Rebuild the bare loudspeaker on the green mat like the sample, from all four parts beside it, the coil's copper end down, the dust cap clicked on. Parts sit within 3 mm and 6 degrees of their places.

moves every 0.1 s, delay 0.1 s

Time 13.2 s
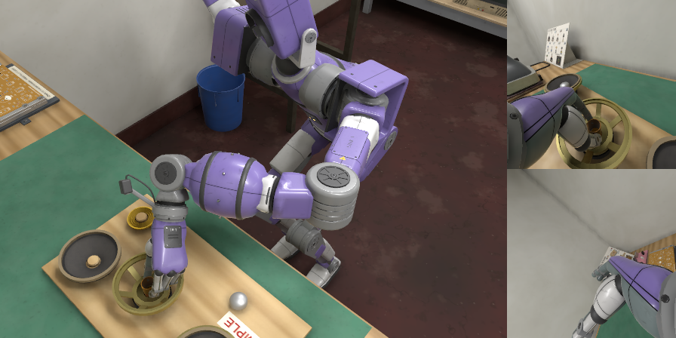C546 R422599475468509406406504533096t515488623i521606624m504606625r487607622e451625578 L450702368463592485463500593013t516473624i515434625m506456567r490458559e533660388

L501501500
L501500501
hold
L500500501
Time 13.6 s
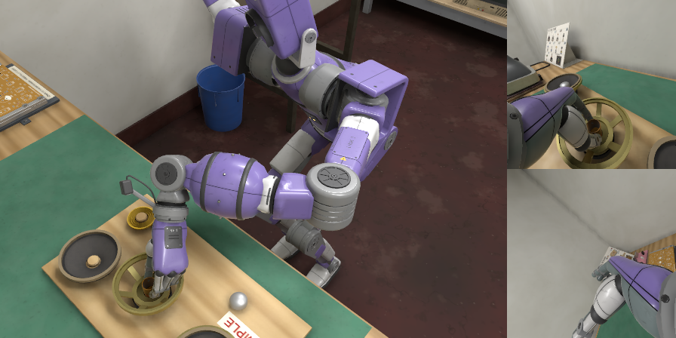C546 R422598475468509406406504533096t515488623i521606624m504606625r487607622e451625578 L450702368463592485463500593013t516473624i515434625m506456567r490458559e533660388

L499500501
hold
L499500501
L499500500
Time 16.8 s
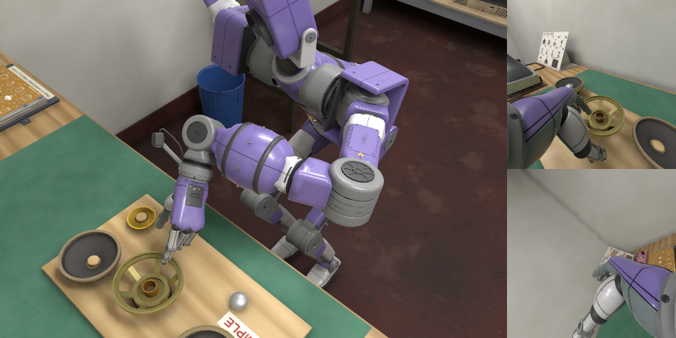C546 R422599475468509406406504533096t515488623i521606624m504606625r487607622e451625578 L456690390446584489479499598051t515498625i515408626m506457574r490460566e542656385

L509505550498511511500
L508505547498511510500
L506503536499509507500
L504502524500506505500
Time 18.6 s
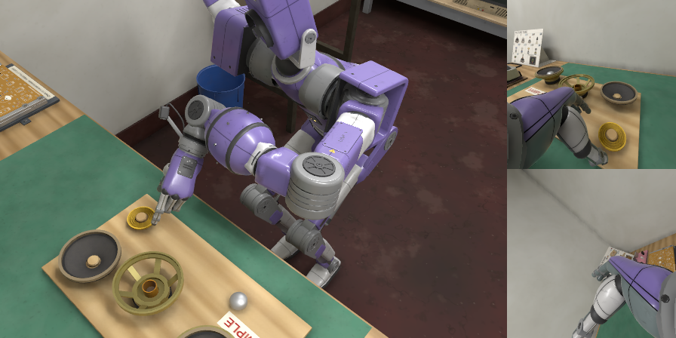C546 R422599475468509406406504533096t515488623i521606624m504606625r487607622e451625578 L443701415457590499498500600053t515500624i515407626m506457574r490460566e521657394

L481515499500500491500
L488517499499500495500
L494517500
L496516500500500500500
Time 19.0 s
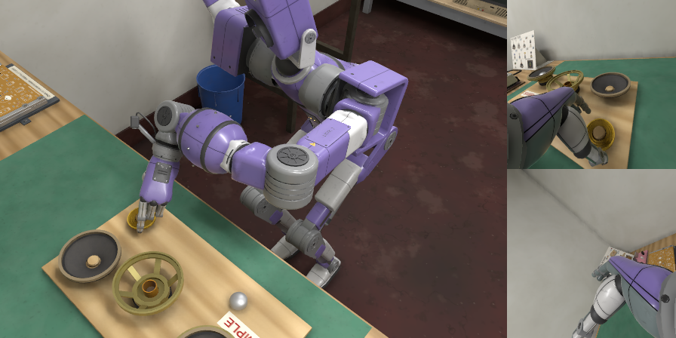C546 R422598475468509406406504533096t515488623i521606624m504606625r487607622e451625578 L437707415466594499498500600053t515500624i515407626m506457574r490460566e514659398

L498509500
hold
hold
hold
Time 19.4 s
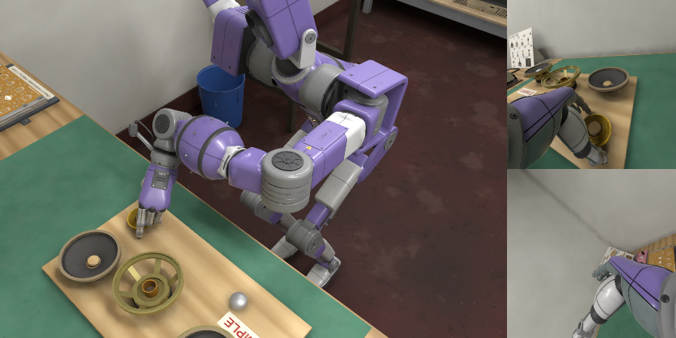C546 R422598475468509406406504533096t515488623i521606624m504606625r487607622e451625578 L436710415466594499498500600053t515500624i515407626m506457574r490460566e514661398

Lt500495500i500503500
Lt500489500i500509500
Lt500488500i500510500
Lt500489500i500509500
Lt500501500i500499500
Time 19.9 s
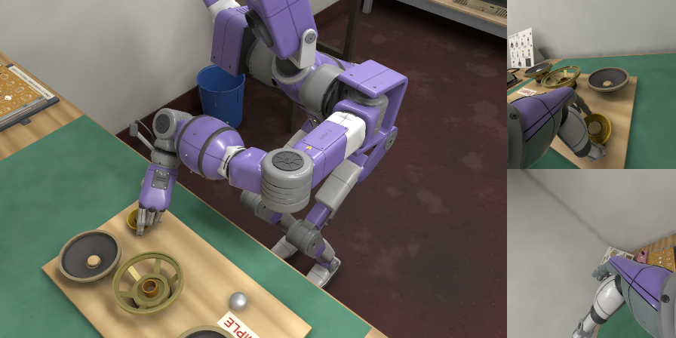C546 R422599475468509406406504533096t515488623i521606624m504606625r487607622e451625578 L436710415466594499498500600039t515490625i515415626m506457574r490460566e514661398

Lt500498500i500503500m500500499r500500499
Lt500496500i500504500m500500497r500500497
Li500505500
Lt501495500m500500497r500500497
Lm500500497r500500497
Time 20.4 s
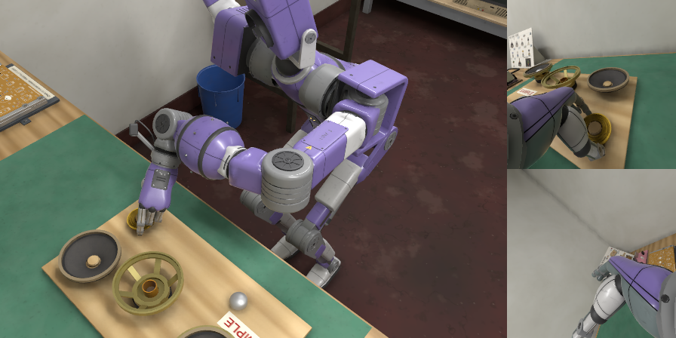C546 R422599475468509406406504533096t515488623i521606624m504606625r487607622e451625578 L436710415466594499498500600039t515490625i515415626m506456571r490460563e514661398

Lm500500497
L500498500m500500497r500499498
L500494500t500495500i501505500m500500497
L500490500
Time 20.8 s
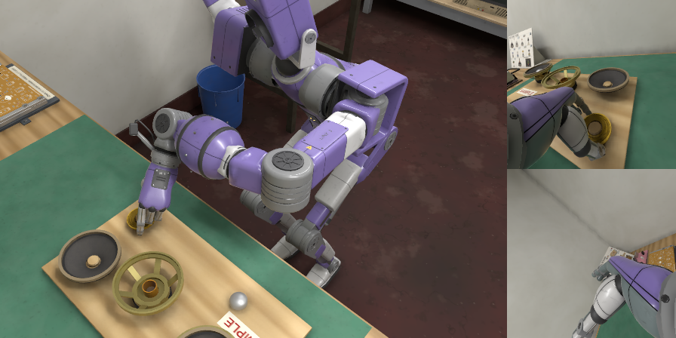C546 R422599475468509406406504533096t515488623i521606624m504606625r487607622e451625578 L436709415466594499498500600039t515490625i515415626m506456567r490459560e514660398

L500486500
L500480500
L500470499e503481502
L503465495500499500500
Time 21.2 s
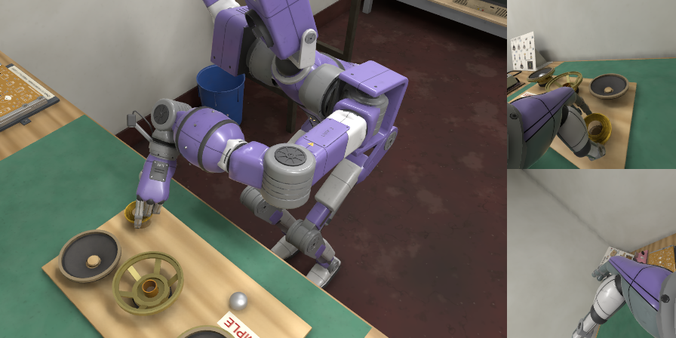C546 R422599475468509406406504533096t515488623i521606624m504606625r487607622e451625578 L436700414466594499498500600039t515490625i516415626m506456566r490459560e514656398

L508465488500497500500
L514473477500495500500
L520484466500493500500
L524491460500491500500e527496486
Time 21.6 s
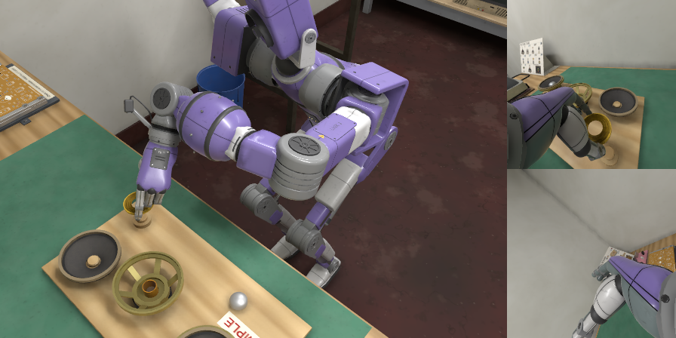C546 R422599475468509406406504533096t515488623i521606624m504606625r487607622e451625578 L442689405466594497491500600039t515490625i516415626m506456566r490459560e521651395

L525494459500491500500
L525496459500491500500
L525497459500491500500
L525496459500491500500e527500490
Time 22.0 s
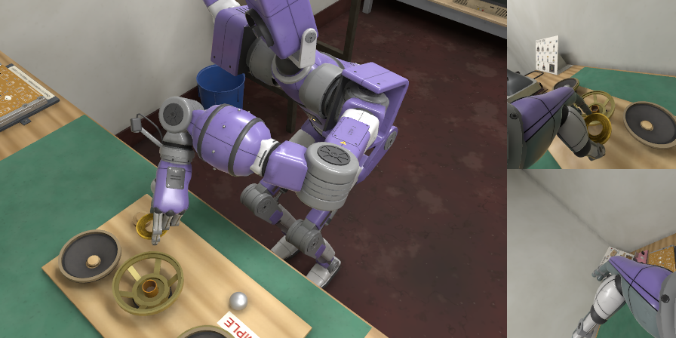C546 R422599475468509406406504533096t515488623i521606624m504606625r487607622e451625578 L453687388466594493478500598039t515490625i516415626m506456566r490459560e533651389

L524495460500491499500e525499492
L521495465499492499500e520500494
L516497475499494500500e514501496
L509498485500496500500e508500498
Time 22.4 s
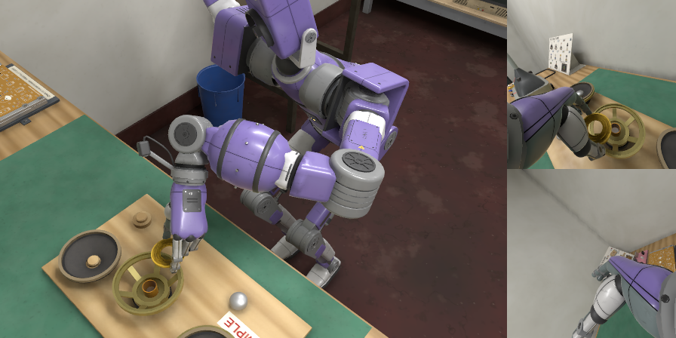C546 R422599475468509406406504533096t515488623i521606624m504606625r487607622e451625578 L462685373468594489467500594039t515490625i516415626m506456566r490459560e542651387

L504500494500498500500
hold
hold
hold
L491506498
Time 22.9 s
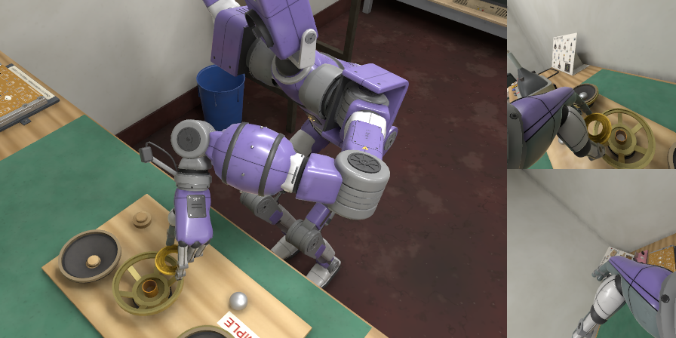C546 R422598475468509406406504533096t515488623i521606624m504606625r487607622e451625578 L463685372468594488465500594039t515490625i516415626m506456566r490459560e543651386

L482512495500501500500
L475518493
L474521492500501500500
L479522494
